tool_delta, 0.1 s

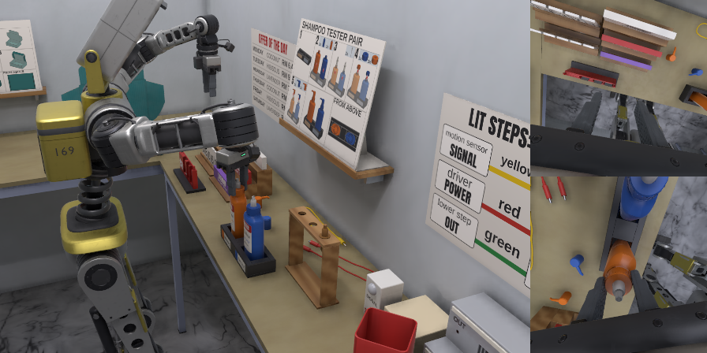R -76 618 1296, 1 100 0, -66 0 -75, 36. L -182 440 1667, 0 100 0, 41 0 -91, 48. Base. Camera 793, 0 41 91, 100 0 0

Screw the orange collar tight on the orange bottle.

R500500501500500521486 L500500501 B500500500
